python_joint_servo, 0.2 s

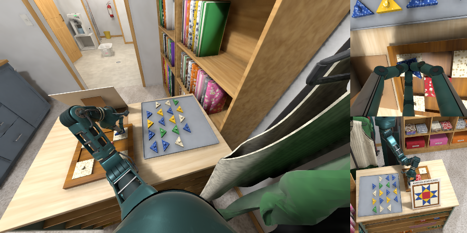R joints -47 46 94 -51 -107 -142, 509 290 920, 21 -9 -97, -90 37 -23, 7, tips 0 -10 151, 11 7 151, -11 6 151. Torso joints 525. Base. Camera 110 -1 1421, 69 -1 -72, -2 -100 0
arm.servo_j([-0.817, 0.806, 1.648, -0.898, -1.860, -2.481])
arm.gripper.move(0.007)
arm.move_thumb(0.000, -0.010, 0.151)
arm.move_index(0.011, 0.007, 0.151)
arm.move_middle(-0.011, 0.006, 0.151)
torso.move(0.525)
base.move(0.000, 0.000, 0.000)

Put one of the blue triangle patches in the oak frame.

arm.servo_j([-0.948, 0.770, 1.727, -0.966, -1.929, -2.514])
arm.gripper.move(0.000)
arm.move_thumb(0.000, -0.002, 0.147)
arm.move_index(-0.002, -0.001, 0.143)
arm.move_middle(0.002, -0.002, 0.143)
